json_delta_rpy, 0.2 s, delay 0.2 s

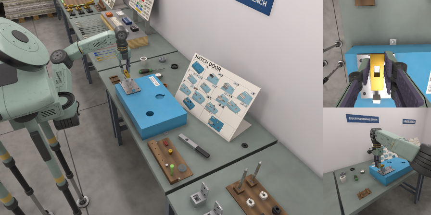R 641 308 176, 0 0 -100, 100 -2 0, 23. Base. Camera 258 -981 1042, 33 67 -67, 90 -45 0

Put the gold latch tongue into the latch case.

{"arm": {"position": {"x": -1.4, "y": 1.1, "z": -2.7}, "rotation": {"roll": -0.4, "pitch": 0.2, "yaw": 0.5}, "grip": 0.12}}
